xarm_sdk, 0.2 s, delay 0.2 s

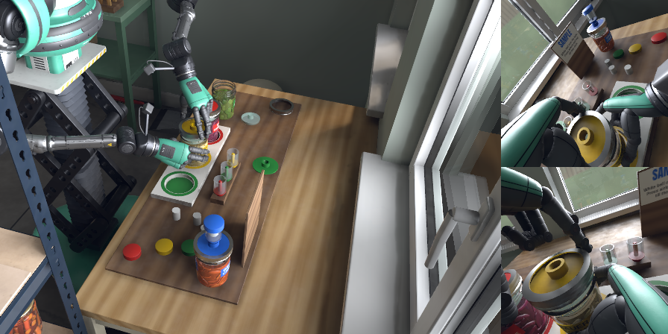R 419 -35 63, 22 80 -56, 96 -26 0, 73, tips 14 3 124, 24 92 125, 6 91 125, -10 43 56, -22 42 51. L 416 -26 148, 0 0 -100, -80 61 0, 96, tips 15 11 123, 24 -105 125, 7 -105 126, -10 -40 66, -22 -39 59. Base. Camera 806 -1078 963, -14 74 -65, 97 25 7
right.set_servo_cartesian([418.6, -34.8, 63.2, 179.7, -56.0, 75.0])
right.set_gripper_position(647)
right.move_thumb(14.3, 3.5, 124.2)
right.move_index(23.5, 91.7, 125.1)
right.move_middle(5.7, 91.2, 125.1)
right.move_ring(-10.4, 43.1, 56.2)
right.move_little(-22.0, 41.6, 51.0)
left.set_servo_cartesian([416.4, -26.5, 148.2, 179.9, -0.3, -127.3])
left.set_gripper_position(850)
left.move_thumb(14.6, 10.9, 123.4)
left.move_index(23.9, -105.1, 124.5)
left.move_middle(6.5, -105.2, 125.6)
left.move_ring(-10.0, -40.1, 65.9)
left.move_little(-21.7, -39.4, 59.5)
base.move(0.0, 0.0, 0.0)

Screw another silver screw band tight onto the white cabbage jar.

right.set_servo_cartesian([418.4, -35.3, 63.5, 179.6, -56.1, 75.1])
right.set_gripper_position(516)
right.move_thumb(15.8, 33.9, 121.0)
right.move_index(23.0, 76.4, 125.5)
right.move_middle(6.3, 76.9, 123.9)
right.move_ring(-10.5, 43.4, 56.0)
right.move_little(-21.6, 41.6, 50.9)
left.set_servo_cartesian([417.9, -30.8, 148.0, 180.2, 0.1, -85.3])
left.move_thumb(14.6, 10.3, 124.0)
left.move_index(23.7, -105.9, 124.2)
left.move_middle(6.5, -105.0, 125.6)
left.move_ring(-10.1, -40.2, 66.1)
left.move_little(-21.5, -39.4, 59.5)
